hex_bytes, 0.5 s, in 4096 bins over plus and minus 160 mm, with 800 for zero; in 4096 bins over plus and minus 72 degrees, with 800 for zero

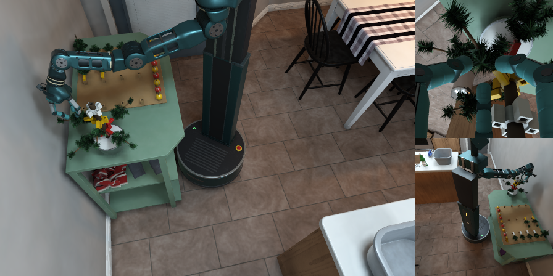R -553 942 709, 11 99 -12, 77 -1 63, 31, tips 0 -24 153, 21 12 152, -21 12 152. Base. Camera 2048, 2 85 53, 100 -2 0

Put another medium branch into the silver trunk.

7FD8066C9800800800C91800800800800800800800800800800800800
